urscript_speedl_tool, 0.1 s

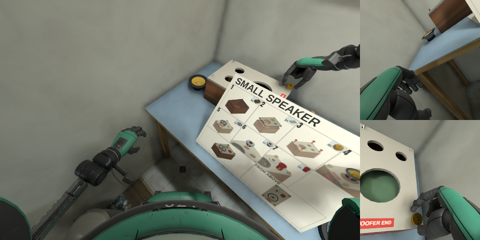R 447 371 425, 1 100 -1, -28 1 96, 7, tips -1 30 124, 32 60 125, 6 44 72, -10 41 65, -21 40 59. L -176 534 247, 15 91 39, -35 41 -84, 46, tips 15 -17 124, 21 -77 125, 4 -77 125, -13 -77 121, -27 -79 109. Base. Head 0 50. Camera 528, -1 83 56, 100 1 0

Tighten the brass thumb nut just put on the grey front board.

speedl(in_tool([0.000, 0.000, 0.000, 0.00, 0.00, 0.00]), a=5) # right
rq_move(255) # right
set_thumb([0.029, 0.031, -0.003]) # right
set_index([-0.025, -0.037, -0.010]) # right
set_middle([0.000, 0.000, 0.000]) # right
set_ring([0.000, 0.000, 0.000]) # right
set_little([0.000, 0.000, 0.000]) # right
speedl(in_tool([0.000, 0.000, 0.000, 0.00, 0.00, 0.00]), a=5) # left
rq_move(133) # left
set_thumb([0.000, 0.000, 0.000]) # left
set_index([0.000, 0.000, 0.000]) # left
set_middle([0.000, 0.000, 0.000]) # left
set_ring([0.000, 0.000, 0.000]) # left
set_little([0.000, 0.000, 0.000]) # left
set_base([0.000, 0.000, 0.00])
set_head([0.00, 0.00])
